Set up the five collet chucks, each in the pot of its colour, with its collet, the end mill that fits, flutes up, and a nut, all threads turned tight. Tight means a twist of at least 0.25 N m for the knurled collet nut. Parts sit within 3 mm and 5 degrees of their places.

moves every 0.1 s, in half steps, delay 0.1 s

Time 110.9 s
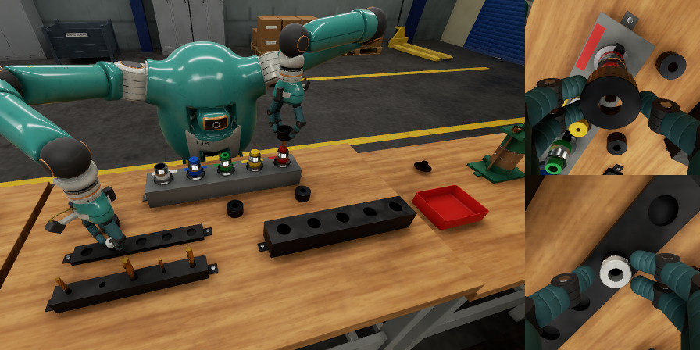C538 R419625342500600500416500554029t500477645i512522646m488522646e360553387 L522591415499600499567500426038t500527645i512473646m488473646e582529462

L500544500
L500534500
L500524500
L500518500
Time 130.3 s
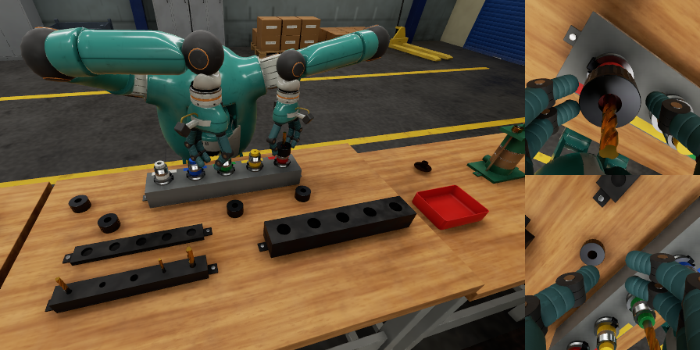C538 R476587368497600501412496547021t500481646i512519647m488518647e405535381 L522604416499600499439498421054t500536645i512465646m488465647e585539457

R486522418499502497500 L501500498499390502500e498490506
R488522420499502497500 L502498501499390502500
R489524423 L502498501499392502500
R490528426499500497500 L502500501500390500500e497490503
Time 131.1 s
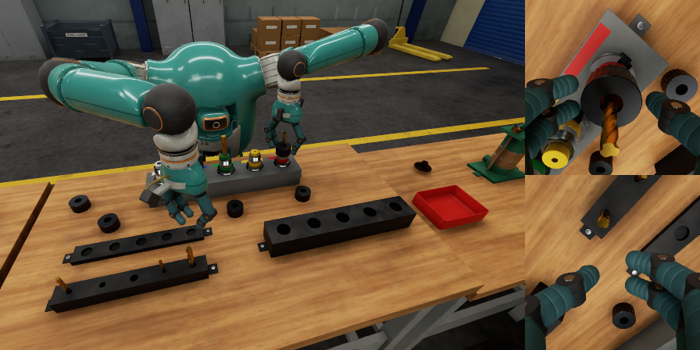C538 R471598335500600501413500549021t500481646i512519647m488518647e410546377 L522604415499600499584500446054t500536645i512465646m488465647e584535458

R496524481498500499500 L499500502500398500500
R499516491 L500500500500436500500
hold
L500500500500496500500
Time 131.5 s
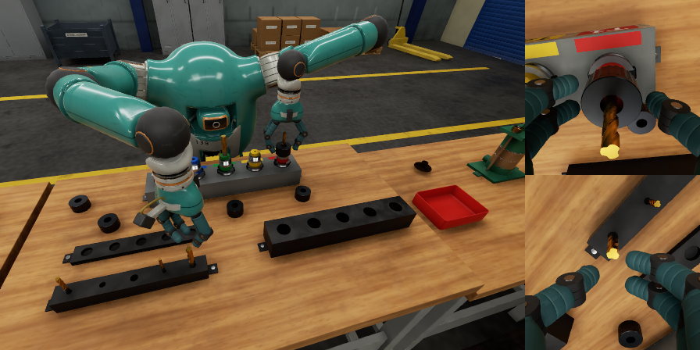C538 R470603330501600501413500549021t500481646i512519647m488518647e412550376 L522604416499600499599501512054t500536645i512465646m488465647e583533459

hold
hold
R500518500t500501500i500499500m500499500
R500540500
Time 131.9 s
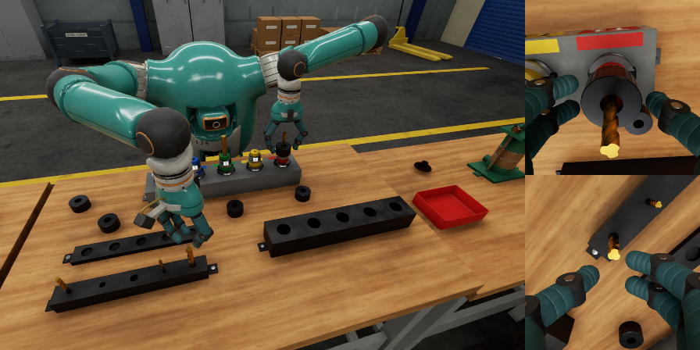C538 R470603329501600500413501549021t500481646i512519647m488518647e412550376 L522604416499600499599501514054t500536645i512465646m488465647e583533459

R499552502
R502550501500502500500
R500546500
R500536500m500501500
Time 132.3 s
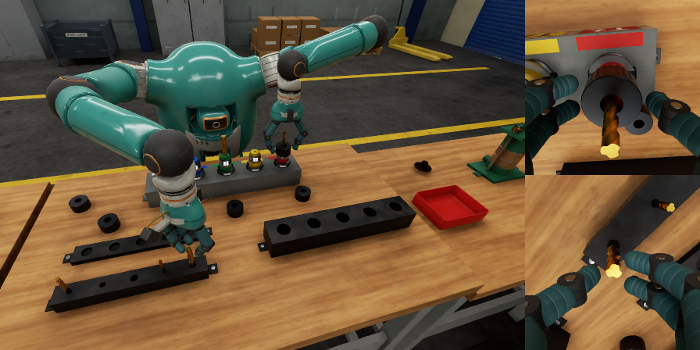C538 R470614329501600500413500550019t500482646i512518647m488517646e410556375 L522604416499600499599501513054t500536645i512465646m488465647e583533459

R500520500
R500506500
hold
hold
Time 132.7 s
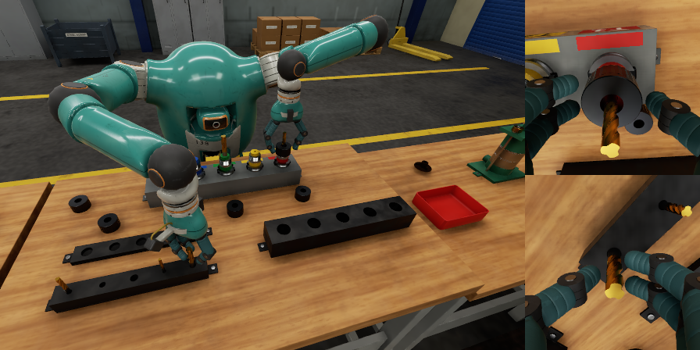C538 R470618330501600500413500550019t500482646i512518647m488518647e410557374 L522604416499600499599501513054t500536645i512465646m488465647e583533459

Rt500504500i500496500m500496500 L500500500500502500500t500496500i500504500m500504500
Rt500505500i500495500m500495500 L500500500500504500500i500505500m500505500
Rt500505500i500495500m500495500 Lt500495500i500505500m500505500
Rt500505500i500495500m500495500 Lt500496500i500505500m500505500
Rt500505500i500495500m500495500 Lt500496500i500505500m500505500
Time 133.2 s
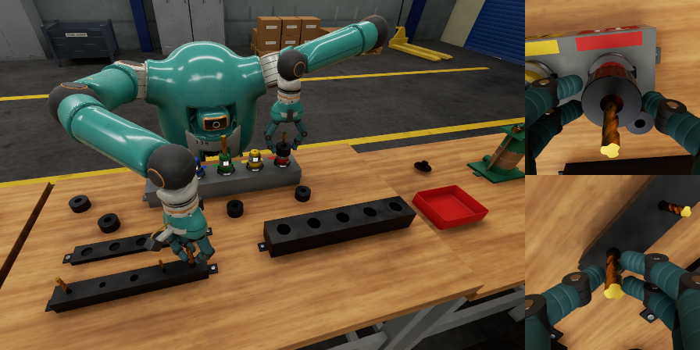C538 R470618330501600500413500550011t500486646i512514647m488514647e410557374 L522604416499600499599501512046t500532645i512469647m488469647e583534459

Rt500505500i500497500m500495500 L500500500500508500500t500496500i500505500m500506500
Rt500500499i500500499m500495500 L500500500500542500500t500499500i500501500m500501500
Rt500499499m500495500 L500500500500578500500t500489497i500508498m500509497e502504501
Rt500505498i500495498m500499499 L501502498500596500500t500477492i500517495m500517494
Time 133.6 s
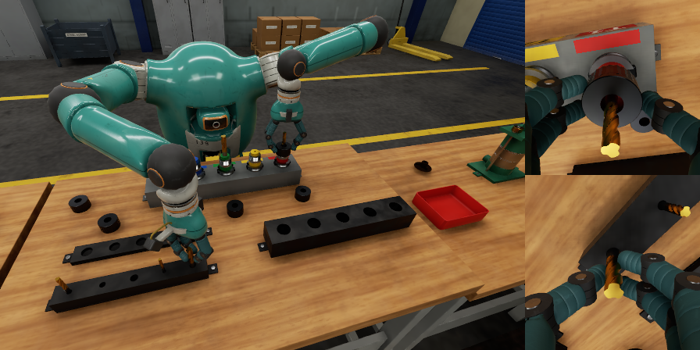C538 R470618330501600500413500550005t500489646i512513648m488508647e410557374 L522604416499600499600501498041t500530645i512472647m488472647e583534459

Rt500510497i500492498m500497498 L501500498500600500500t500470488i500523492m500523492
Rt500514495i500489497m500494497 L500500500501602498500e501504496
Ri500487496m500494497 L498500499499604497500i500523492m500524492
Ri500486495 L498500499498604499500
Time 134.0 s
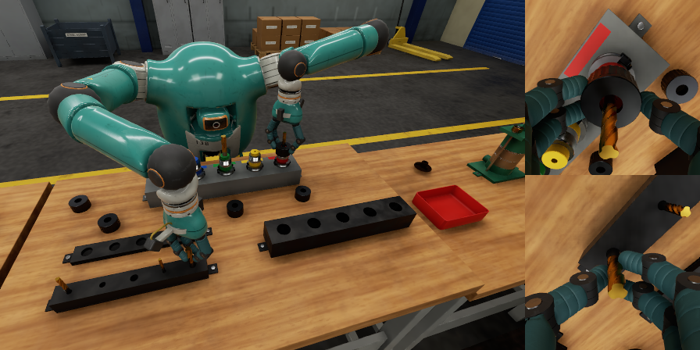C538 R470618329501600500413500550000t500492645i512513648m488504645e410557374 L522604415499600499572500430038t500528645i512473646m488473646e584536458

R502498501t500509496i500485494 L498500499500602500500
R502482501 L498500499501602498500e500502496
R500466500 L498500499501602498500
R499458502 L498500499498604499500
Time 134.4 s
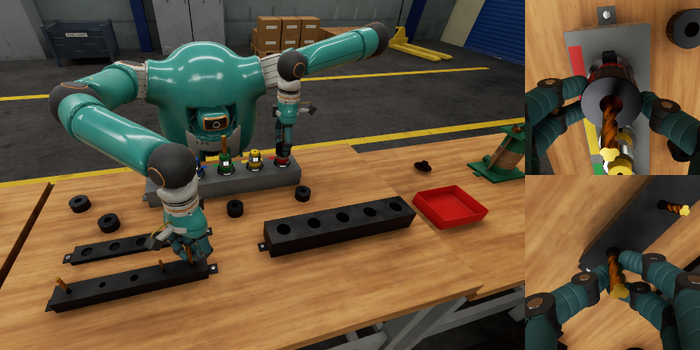C538 R470616330500600500413500550000t500492645i512513648m488502644e410556375 L522604415499600499502499400037t500528645i512473646m488474646e584537457

R497460507 L498500499498604499500
R490462520e479470505 L498500499500604500500e501504498
R480464535 L497500501501602498500
R472464551501500503500 L499500502498602499500
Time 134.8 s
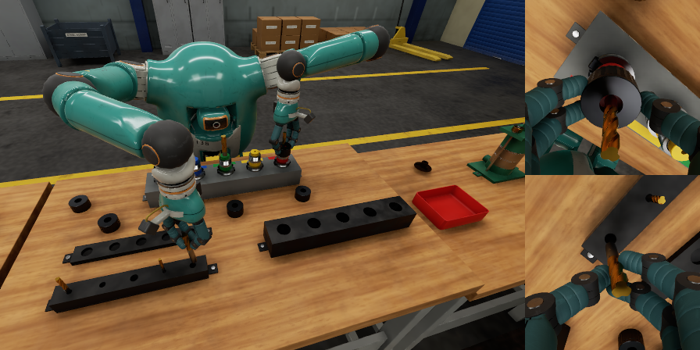C538 R469607333501600500413501550000t500492645i512513648m488502644e406549376 L522604416499600499424499435037t500528645i512473646m488473646e585539457

R469462563 L499500502500604500500
R466462573501500503500 L499500502500604500500e501506498
R463462576500500504500 L499500502501604498500
R463464576 L500500500501602498500
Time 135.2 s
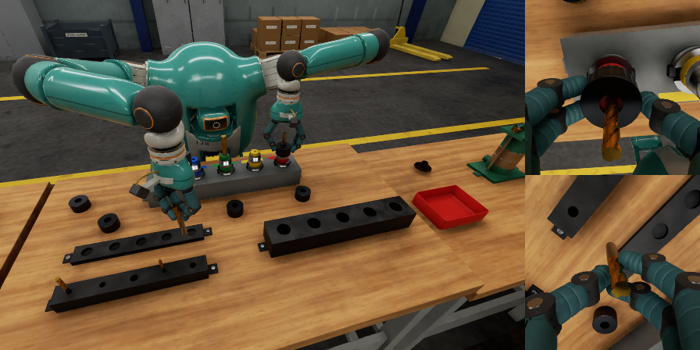C538 R462599345499600500413499550000t500492645i512513648m488502644e396544378 L522604416499600499400499498037t500528645i512473646m488474646e585541456

R462466578501502503500 L500500500500602500500e503508499
R462466578501502503500 L499500502500604500500
R462468578501500503500 L500500500498602499500
R462470578500500504500e458472527 L500500500501604498500e503506499
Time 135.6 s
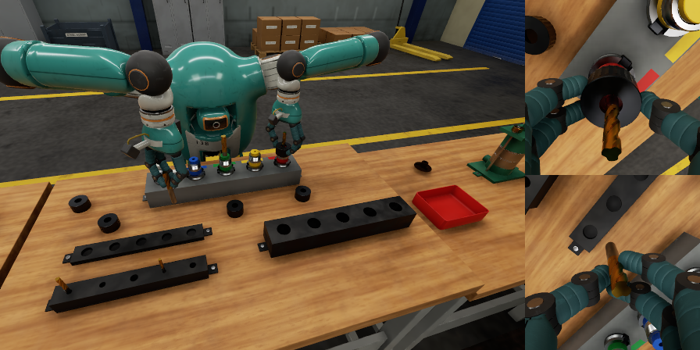C538 R454591362497600499414498550000t500492645i512513648m488502644e384538382 L522604416499600499427500569037t500528644i512473646m488473646e586543456

R461470579 L500500500501604498500
R462472578501500503500 L500500500500602500500
R463476576503500503500 L500500500500602500500e502504501
R467482569503500503500 L500500500501602498500
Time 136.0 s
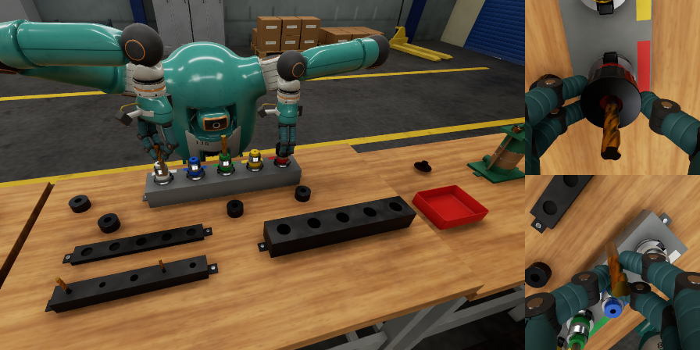C538 R445585380495600499414496550000t500492645i512513648m488502644e374533388 L522604416499600499497501600037t500528644i512473646m488474646e587545455

R471488560501500503500 L500500500499598497500
R481494540 L500500500500576500500
R491500518 L500500500500548500500
R497502507 L500500500500536500500
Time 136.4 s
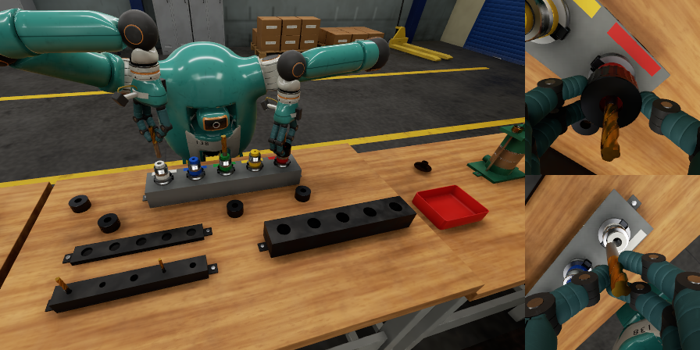C538 R439582393493600499414495550000t500492645i512513648m488502644e368531392 L522604416499600499564502576037t500528644i512473646m488474646e587547455

R497504507 L500500500500534500500e501498503
R496504509501500503500 L500500500500534500500
R495502507 L500500500500532500500e503534486
R499502504 L500500500500520500500
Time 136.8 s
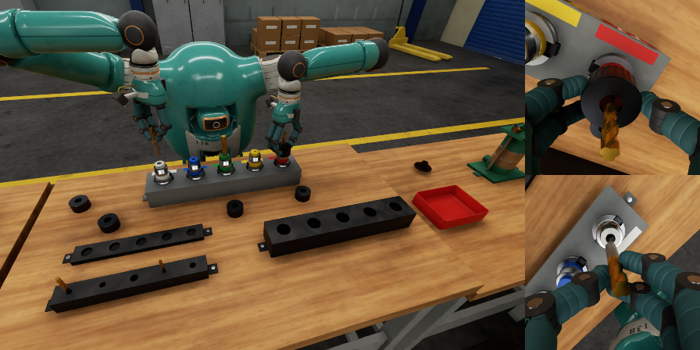C538 R438583394492600500414494550000t500492645i512513648m488502644e368531392 L522604416499600499580502560037t500528644i512473646m488474646e587547455

Rt500509496i500484493
hold
hold
R498508493
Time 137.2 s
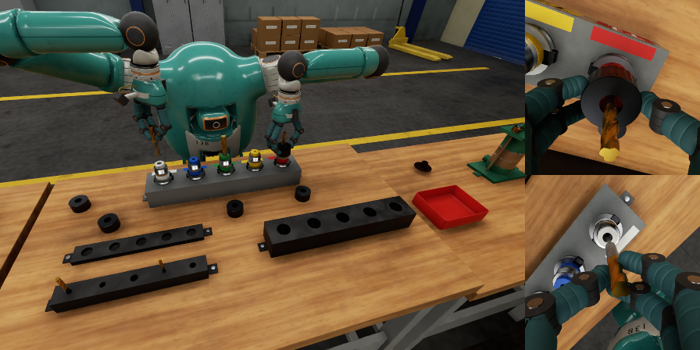C538 R438583395492600500414493550000t500492645i512513647m488502644e368531392 L522604416499600499585502552037t500528644i512473646m488474646e588551453

R497518486502500501500
R496520488
R498516493
hold
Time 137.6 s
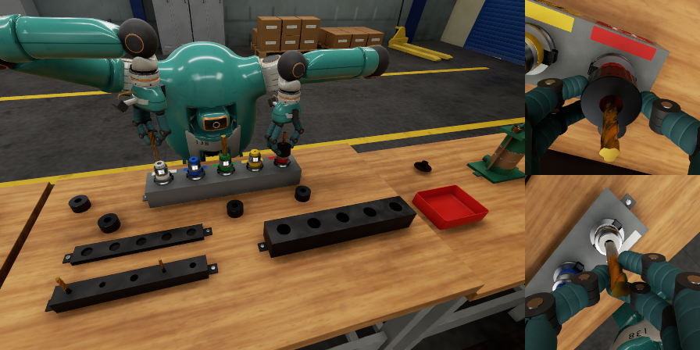C538 R437586393492600501414492550000t500492645i512513647m488502644e368533392 L522604416499600499585502552037t500528644i512473646m488474646e588551453

R500502500
hold
hold
R500502504
R502502507
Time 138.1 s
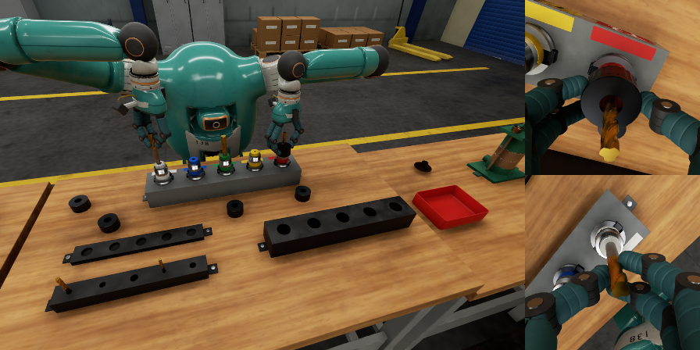C538 R437588393492600501414492550000t500492645i512513647m488502644e368533391 L522604416499600499585502552037t500528644i512473646m488474646e588551453

hold
R500502500501500498500
R500504500
R500504500
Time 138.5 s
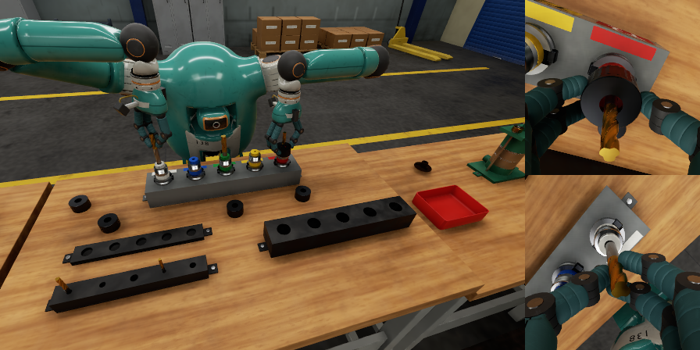C538 R437588393492600501414493550000t500492645i512513647m488502644e367533391 L522604416499600499585502552037t500528644i512473646m488474646e588551453

R500504500
R500506500
hold
hold
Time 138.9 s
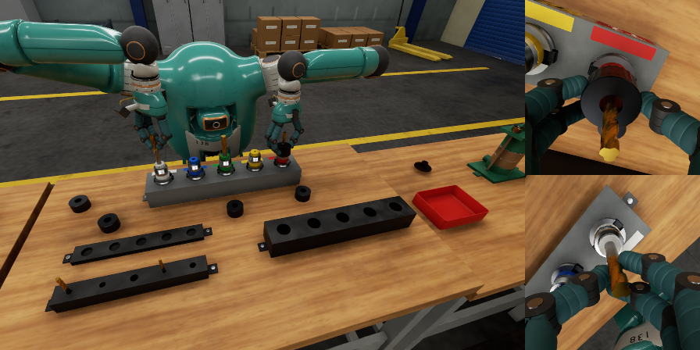C538 R437589393492600501414493550000t500492645i512513647m488502644e367534391 L522604416499600499585502552037t500528644i512473646m488474646e588551453

hold
R500510500499500502500e502496501
R501520498
R501524498
R500524500t500508497i500484493
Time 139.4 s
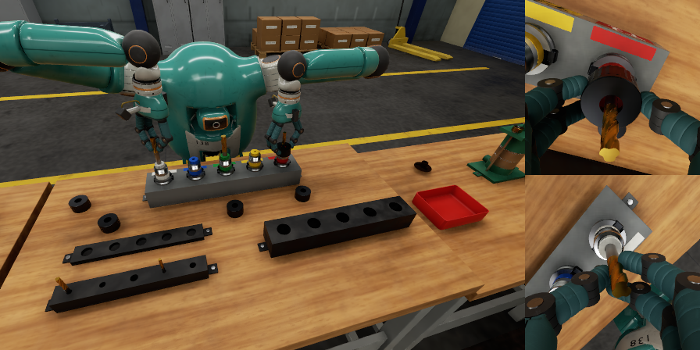C538 R438591393492600501414492550000t500492645i512513647m488502644e368533391 L522604416499600499585502552037t500528644i512473646m488474646e588551453

R500520500
R500516500
hold
hold
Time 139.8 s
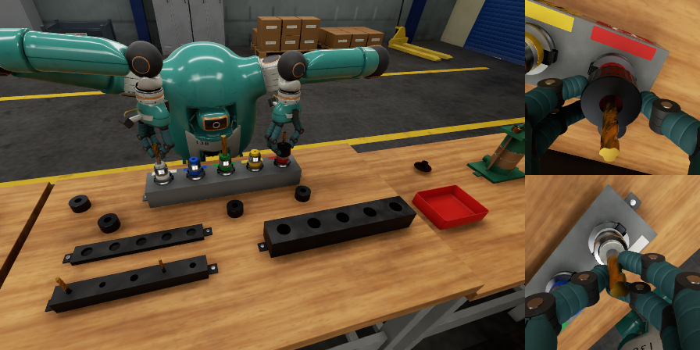C538 R438596393492600501414492550000t500492646i512512647m488502644e368535390 L522604416499600499585502552037t500528644i512473646m488474646e588551453

R500500500
hold
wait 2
Rt500504498i500492497m500499500 L500500500500498500500t500485496i500512497m500512497
R500498500t500499500i500499500m500499500 L500500500500496500500t500501500i500501500m500501500
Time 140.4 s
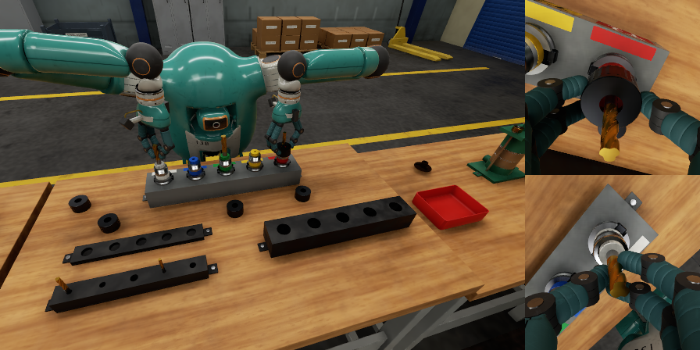C538 R438597393492600501414492550000t500492646i512512647m488502644e368536390 L522604416499600499585502553038t500528645i512473646m488473646e588551453

Rt500498500i500501500m500502500 Lt500501500i500499500m500499500
Rt500498500i500503500m500503500 L500502500500492500500t500502500i500497500m500498500
Rt500497499i500504499m500505500 L500502500500456500500t500503500i500496500m500497500
R500496500t500492500i500507499m500510501 L500500500500418500500t500505500i500494500m500493500
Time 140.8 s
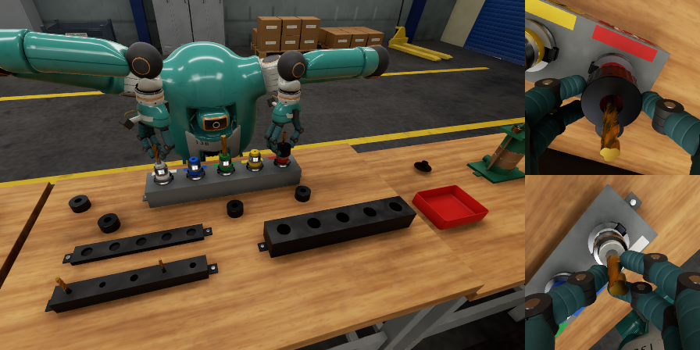C538 R438596393492600501414492550003t500489646i512515648m488504644e368535390 L522604416499600499580502560043t500531645i512470646m488471647e588551453

R500482500i500504499m500511502 L499500502499400502500t500505500m500494500
R500466500t500495500i500501500m500509502 L499500502499392502500m500496500
R500458500m500506502 L499500502500392500500e499486504
R499456497i500498500 L498500499500392500500t500501501
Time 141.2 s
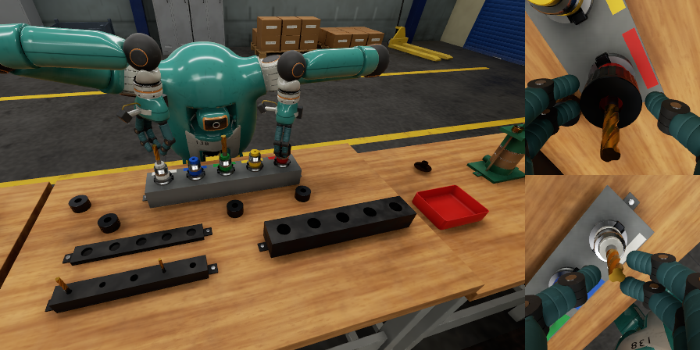C538 R438591393492600501414492550018t500482646i512519647m488514646e368534391 L522605416499600499516501599053t500536645i512466646m488465647e588550454

R496464488500502500500 L498498499499392502500
R492474476m500501500 L498498499499392502500
R487488461501500498500m500501500e489500506 L500500500499392502500e498490506
R483500449 L498500499499392502500
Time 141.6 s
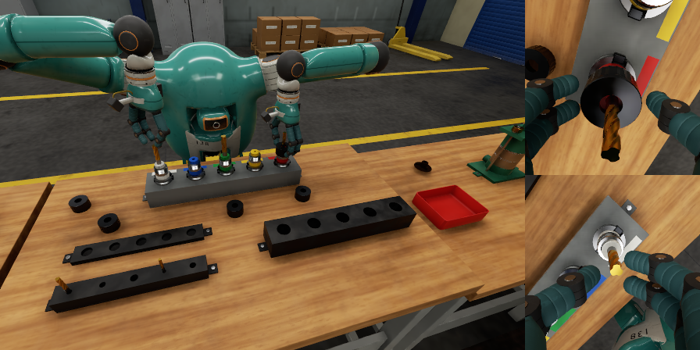C538 R436584389492600501414493551019t500481645i512518647m488517647e367533392 L522604416499600499440500580054t500536646i512465646m488465647e587548454

R477506436499502497500 L498500499499392502500
R475510424 L498500499499392502500e497488503
R475514420499500497500 L501500498500392500500
R475516420499500497500 L501500498500392500500
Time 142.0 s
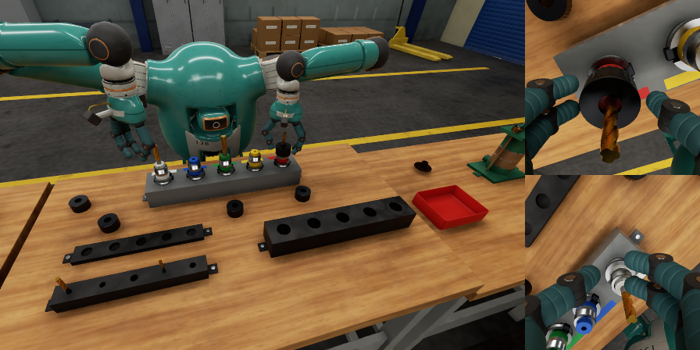C538 R432585374494600501414494551019t500481645i512518647m488517647e364535392 L522604416499600498400499510054t500536646i512465646m488465647e587546455

R473516419499502497500 L500500500499392502500e497490503
R473516419 L500500500499392502500
R473518419499500497500 L500500500499392502500
R473522419499500497500 L501500498501392503500e495490502
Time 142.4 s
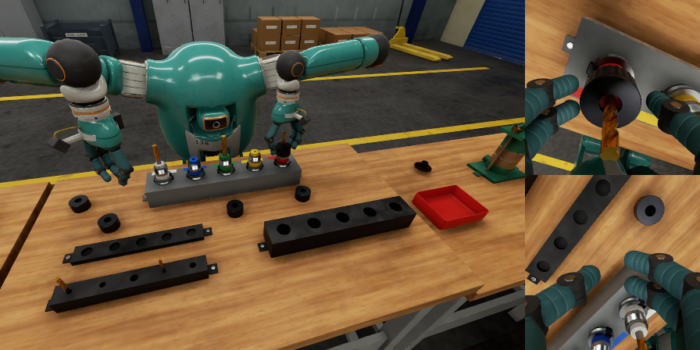C538 R426589356496600501415496552019t500481645i512518647m488517647e363540391 L522604416499600499425499433054t500536646i512465646m488465647e586544455

R474522422499502497500e511514487 L501498498501394503500
R474522422e516510487 L501500498500392500500
R475520420497500497500 L503500499500392500500
R475524420497502497500 L503500499499392502500
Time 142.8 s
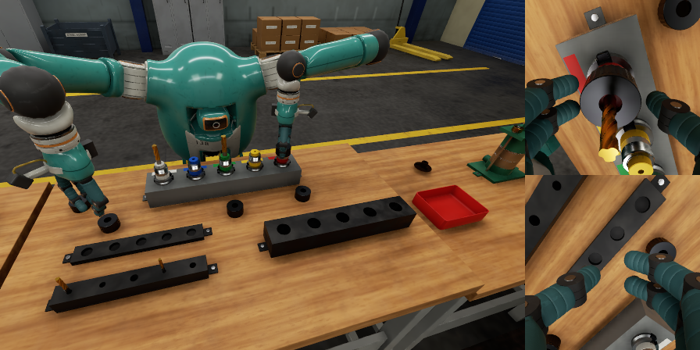C538 R420594338498600501415498553019t500481645i512518647m488517647e365543388 L522604415499600499497499400054t500536646i512465646m488465647e586542456

R475528424 L502500501499392502500
R476528429498500499500 L500500500500392500500e497488503
R478526434499500497500 L500500500500392500500
R483526444499502497500 L500500500499392502500
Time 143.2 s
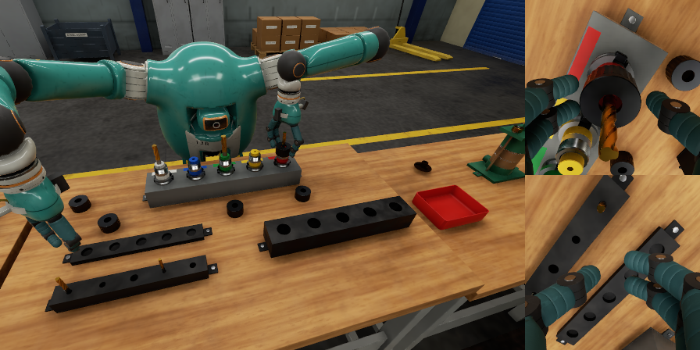C538 R414600322500600501416499553019t500481645i512518647m488517647e371548383 L522604415499600499572500430054t500536646i512465646m488465647e585540457

R487524461 L501500503499392502500
R492522476498500499500 L501500503499398502500e498490506
R496512488 L502500501500438500500
L500500500500478500500
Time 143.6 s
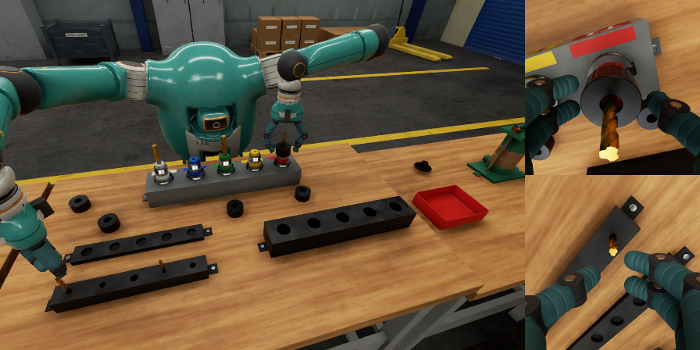C538 R412605314501600501416501554019t500481645i512518647m488517647e377552380 L523604416499600498600501501054t500536646i512465646m488465647e585538458

R500500500 L500500500
hold
hold
hold
R500516500t500502499i500498499m500498499
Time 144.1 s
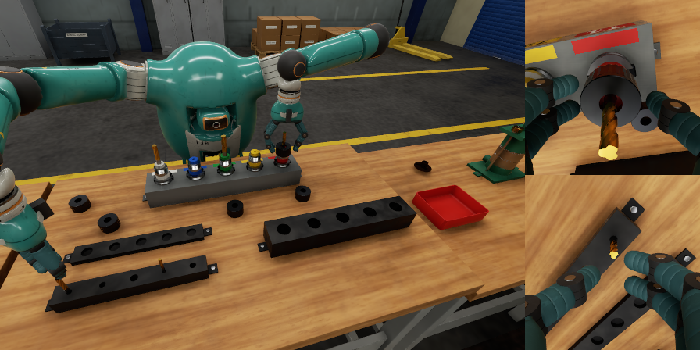C538 R412605314501600500416501554019t500481645i512518647m488517647e377552380 L523604416499600498600501502054t500536646i512465646m488465647e585538458

R500532500t500506498i500495498m500496498
R500542500t500502500i500498500m500499500
R500544500t500504499i500496499m500497499
R499540502t500508497i500494498m500494498
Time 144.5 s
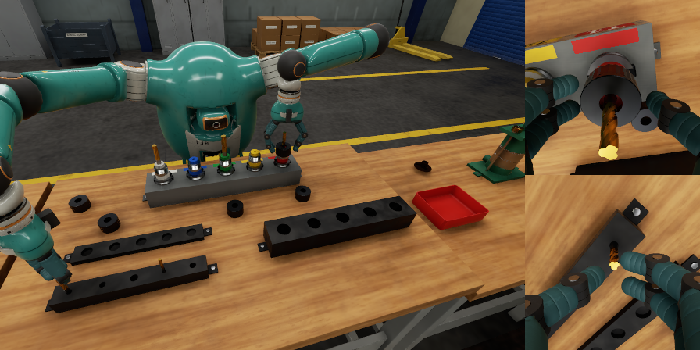C538 R412612314501600500416501554013t500485645i512515646m488515646e376554379 L522604416499600498600501502054t500536646i512465646m488465647e585538458

R500530500t500498501i500501501m500501501
R500516500
hold
hold
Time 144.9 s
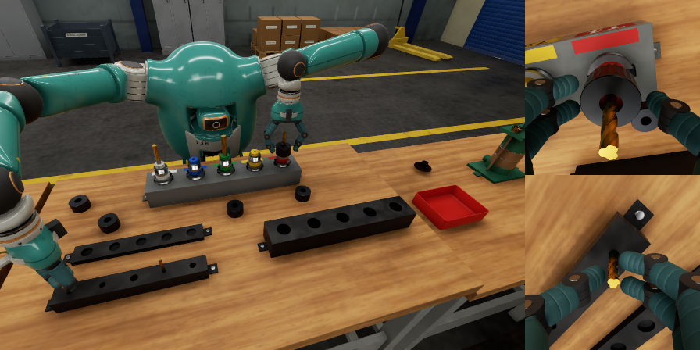C538 R412618314501600500416501554013t500485645i512514647m488515646e375557379 L523604416499600498600501502054t500536646i512465646m488465647e585538458

Ri500501500
hold
hold
hold
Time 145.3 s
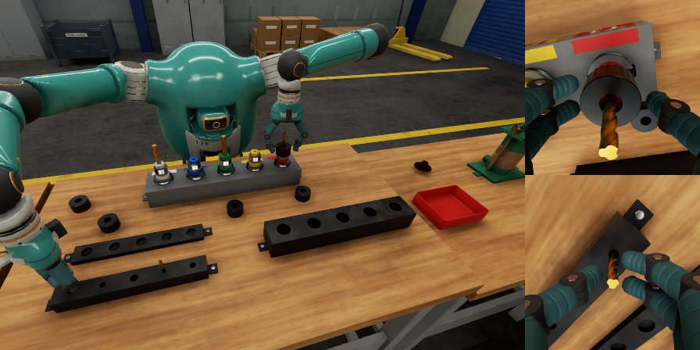C538 R412618314501600500416501554015t500483645i512515647m488515647e375557379 L523604416499600498600501502054t500536646i512465646m488465647e585538458

hold
hold
hold
Rt500502500i500497500m500498500 L500500500502502501500t500497500i500502500m500503500
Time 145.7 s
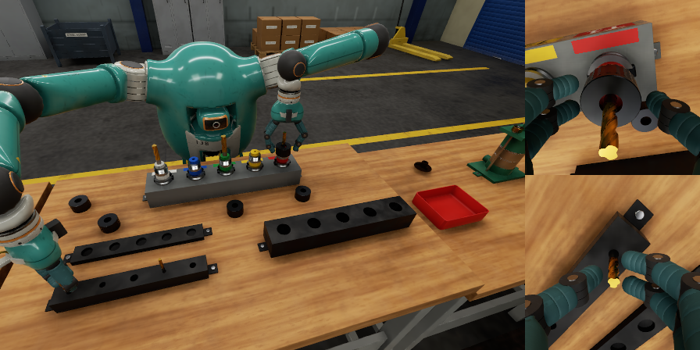C538 R412618314501600500416501554015t500483645i512515647m488515647e375557379 L523604416499600498600501502054t500536646i512465646m488465647e585538458

Rt500505500i500495500m500495500 L500500500500504500500t500495500i500505500m500505500
Ri500495500 Lt500495500m500505500
Rt500505500i500495500m500495500 Lt500495500i500505500m500505500
Rt500505500i500494500m500495500 Lt500494500i500505500m500505500
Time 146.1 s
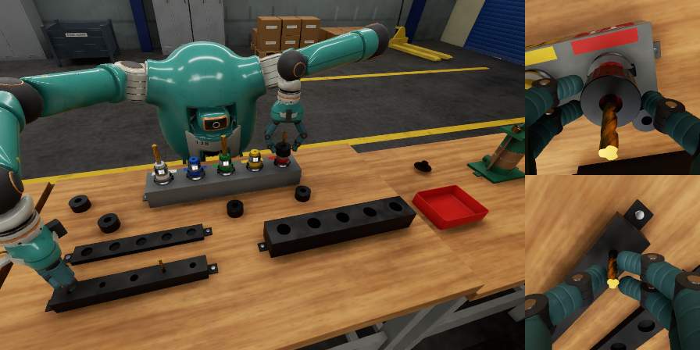C538 R412618314501600500416501554006t500488645i512511647m488511647e375557379 L522604416499600498600501500045t500532646i512469646m488470647e585538458

Rt500505500i500494500m500495500 L500500500500508500500t500494500i500505500m500505500
Rt500499500i500499500m500495500 L500500500500544500500t500494498i500504499m500504499
Rt500504498i500495498m500498499 L500500500501582498500t500483495i500512497m500512497
Rt500509496i500492496m500496497 L499500497501602498500t500473489i500521494m500521493e501504496
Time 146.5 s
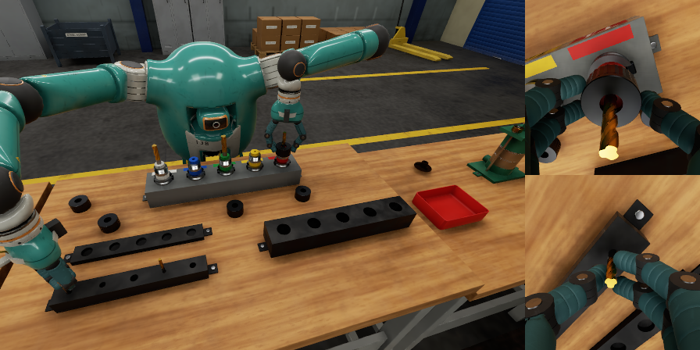C538 R412618314501600500416501554001t500489646i512509648m488506647e375557379 L522604416499600498597501477041t500529646i512471647m488472647e585539458

Rt500512494i500490495m500494496 L498500499501606498500t500470488i500523493m500523492
Ri500490495 L498500499501608498500t500470487i500524492m500525492
Ri500488495 L498500499501610498500m500524492
Rt500509496m500497499 L498500499500610500500e501504498
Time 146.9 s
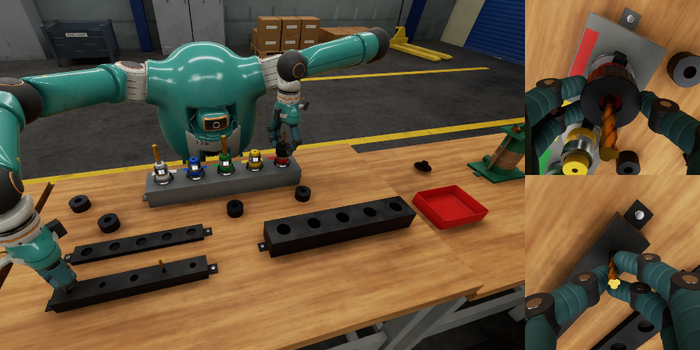C538 R412618314501600500416501554000t500493644i512509647m488502644e375557379 L522604415499600499542500409038t500527645i512472646m488473646e585541456

R500496500 L500500500500608500500
R500480500 L500500500499608497500
R502462501 L500500500499610497500
R503456503 L500500500500608500500e499504497
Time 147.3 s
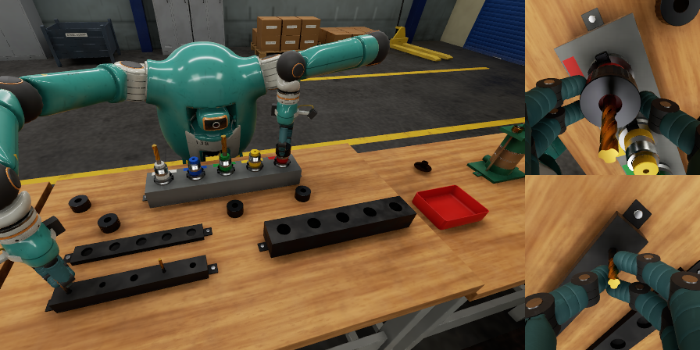C538 R412615314501600500416501554000t500492645i512509647m488502644e375557379 L522604415499600499472499404038t500527645i512472646m488473646e586542456

R506458511 L500500500500610500500
R518462531499500502500 L500500500498610499500
R530466550 L500500500498608499500
R538468568e475468520 L500500500501608498500e501506496
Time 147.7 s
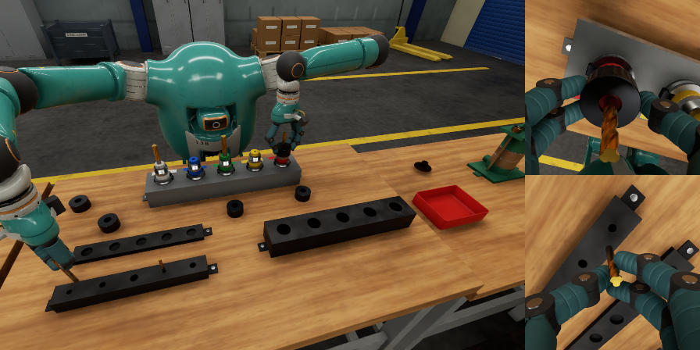C538 R415606319500600500416501554000t500493644i512509647m488502644e374552381 L522604416499600499410499456038t500527645i512472646m488473646e586544455

R544466581501500503500 L500500500501608498500
R547466584 L500500500500608500500
R549468585501500503500 L502500501500608500500e504508501
R549470585 L500500500500608500500
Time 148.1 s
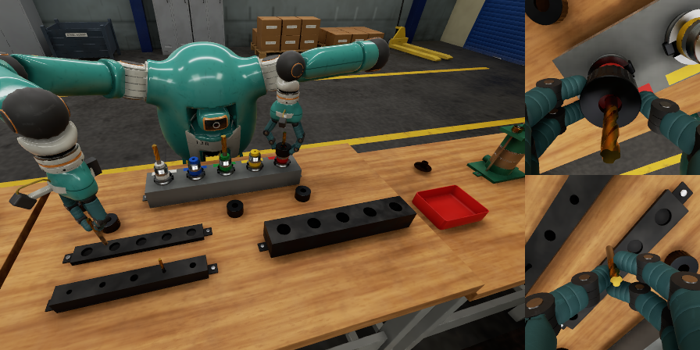C538 R426597339498600499416499554000t500493644i512509647m488502644e369544385 L522605416499600499411500545038t500527645i512472646m488473646e587547454

R548470587501502503500i500487494 L501500498500608500500
R548472587 L501500498500608500500e502504501
R549472585501500503500 L501500498499608497500
R549474585 L501500498499608497500
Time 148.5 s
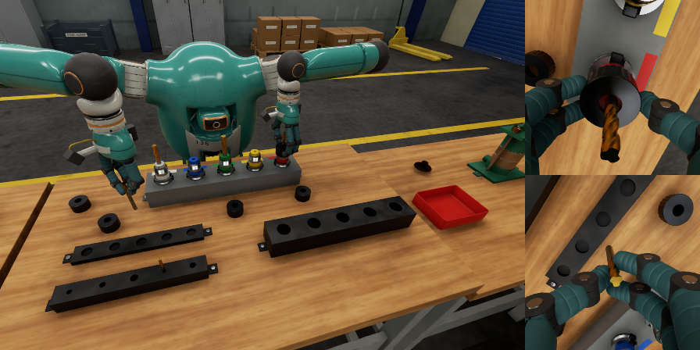C538 R435592356497600499416498555000t500493644i512509647m488502644e369540387 L522605416499600499463500593038t500527645i512472646m488473646e587548454

R550474588502500501500 L501500498500610500500
R550476588503500503500 L501500498500610500500e502506501
R547478584 L501500498500606500500
R538484568e533472502 L499500497501586498500
